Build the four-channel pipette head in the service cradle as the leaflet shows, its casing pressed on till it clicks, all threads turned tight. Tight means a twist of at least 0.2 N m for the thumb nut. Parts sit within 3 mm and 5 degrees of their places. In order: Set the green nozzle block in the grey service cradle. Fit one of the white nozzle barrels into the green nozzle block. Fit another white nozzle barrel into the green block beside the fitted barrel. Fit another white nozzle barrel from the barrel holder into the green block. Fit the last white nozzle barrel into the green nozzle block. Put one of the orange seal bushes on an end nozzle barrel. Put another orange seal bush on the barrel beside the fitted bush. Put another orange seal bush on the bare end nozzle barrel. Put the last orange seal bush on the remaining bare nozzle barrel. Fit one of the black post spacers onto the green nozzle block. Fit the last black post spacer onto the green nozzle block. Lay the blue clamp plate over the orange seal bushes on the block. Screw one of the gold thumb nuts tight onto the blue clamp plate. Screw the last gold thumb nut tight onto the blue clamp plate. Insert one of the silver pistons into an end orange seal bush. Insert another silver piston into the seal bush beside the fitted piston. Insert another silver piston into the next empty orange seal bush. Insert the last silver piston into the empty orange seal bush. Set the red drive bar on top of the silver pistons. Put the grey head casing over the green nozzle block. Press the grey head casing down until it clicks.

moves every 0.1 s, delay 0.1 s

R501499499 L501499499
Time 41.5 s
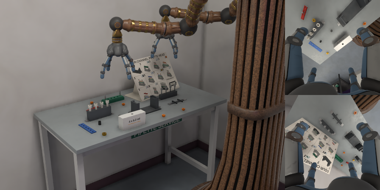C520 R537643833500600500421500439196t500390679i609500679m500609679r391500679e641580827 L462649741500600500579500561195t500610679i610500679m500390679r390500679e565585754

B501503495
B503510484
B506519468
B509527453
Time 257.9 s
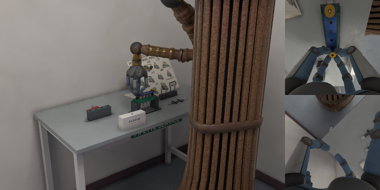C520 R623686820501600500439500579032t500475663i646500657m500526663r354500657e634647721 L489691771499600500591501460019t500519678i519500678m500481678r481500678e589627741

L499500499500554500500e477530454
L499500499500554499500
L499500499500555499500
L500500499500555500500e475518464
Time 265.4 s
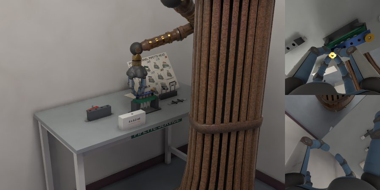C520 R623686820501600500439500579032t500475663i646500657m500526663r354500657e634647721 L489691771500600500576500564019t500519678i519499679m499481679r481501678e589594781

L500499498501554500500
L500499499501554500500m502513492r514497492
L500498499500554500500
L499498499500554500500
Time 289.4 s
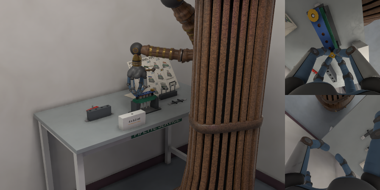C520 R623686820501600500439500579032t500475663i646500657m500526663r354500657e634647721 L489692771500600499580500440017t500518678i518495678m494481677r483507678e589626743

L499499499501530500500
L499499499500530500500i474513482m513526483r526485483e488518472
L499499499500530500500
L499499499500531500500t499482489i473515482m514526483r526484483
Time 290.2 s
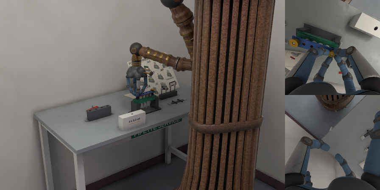C520 R622686820501600500439500579032t500475663i646500657m500526663r354500657e635647722 L488692771499600500515500401016t500518678i520493679m495482677r485505677e582636726

L502499499500511500500t499482489i470521480m517524484r522481485
L501499500500497500500e498501498
Lt499482489m519524484
Lt499481489r521481485
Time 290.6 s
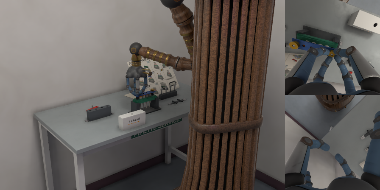C520 R623686820501600500439500579032t500475663i646500657m500526663r354500657e634647721 L488692771500600500515500401016t500518678i521494679m497482677r485504677e581636726

Lt499481489
Lt499479487m515521485r516497490
Lt499478487m498512493r512514493
L499501498500505500500t499479487i477501486m482508496r510518494e501499502
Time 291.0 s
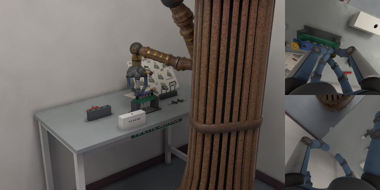C520 R623686820501600500439500579032t500475663i646500657m500526663r354500657e635647721 L489691771500600500514500401000t500517678i513512674m517497667r498481667e582636726

L500500499500515500500t500482489i479488487m481503500r511522494e501499503
L499500499500517500500m480503500r512522493
L499501499500510500500t500481489m481504499r510520495
Lr510521494
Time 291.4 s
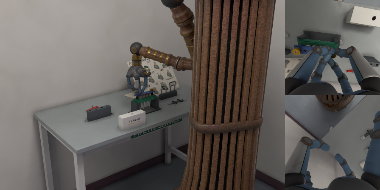C520 R623686820500600500439500579032t500475663i646500657m500526663r354500657e635647722 L489691771500600500494500400002t500517678i512510675m514496669r498483668e581636726

Lt500480488r511521493
Lt500481488m487509494
L498501499500504501500e501498504
L498501499500515501500e502498505
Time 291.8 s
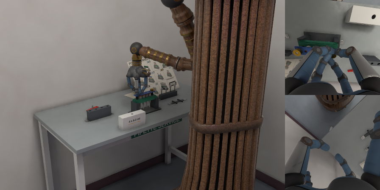C520 R623686820501600500439500579032t500475663i646500657m500526663r354500657e635647722 L489691771500600500491500400002t500517678i512510675m513496668r498483668e582636726

L498501498499518501500
L497501498500511500500
L497501498500503500500
hold
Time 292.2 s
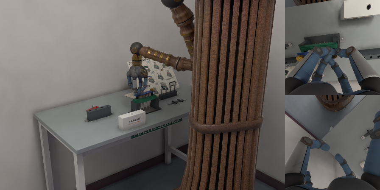C520 R623686820500600500439500579032t500475663i646500657m500526663r354500657e635647722 L489691771500600500473500404002t500517678i510510674m512495669r496482669e581636725

hold
L497502498500511501500e502497506
L497502498500521501500e500499502
L497501498500515500500
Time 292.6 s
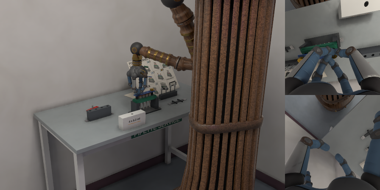C520 R623686820500600500439500579032t500475663i646500657m500526663r354500657e635647722 L489691771500600500458500409002t500517678i509509674m511495668r496482669e582636726

L496502498500505500500
hold
Lt499482489m490510495
L499500499500500500500
Lt499483490
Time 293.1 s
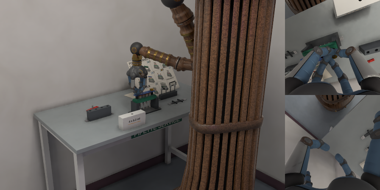C520 R623686820500600500439500579032t500475663i646500657m500526663r354500657e635647722 L490691771500600500454501411001t500517678i509509674m510496669r495483670e581636725

Lt499483490r515521490
Lt499483490
L500500499500500500500t499482490r515520490
Lt498483490
Li483490488m490509494
Lr516520489
L500500499500500500500t500484489i484489487m490508494
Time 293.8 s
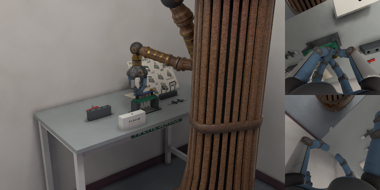C520 R623686820501600500439500579032t500475663i646500657m500526663r354500657e635647722 L490691771501600500453501412002t500517677i509509673m510496669r495483670e581636725

Li484489488
Lt500485490i485488488m489507494r516519489
Lt500486490
Lt500486491i486488488m489506495
L499500499500499500500t500494495i494492494m495502497r509511494
L497501499499496501500t500503500i504496500m498497500r501501500
L496501499499494502500t500505501i506496501m498495501r499500501
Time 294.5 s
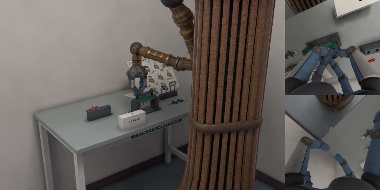C520 R623686820501600500439500579032t500475663i646500657m500526663r354500657e635647722 L489691771500600500456501410004t500517676i510509672m511494667r495482669e581636726

L497500499500494501500t500506501i507496501m497495501r497501501
L498500499500493500500t500506501i509495502m495493503r492503503
L499501499500491500500t500506501i512493503m495487506r486506505
L499501498500487500500t500503501m494487507r486507506
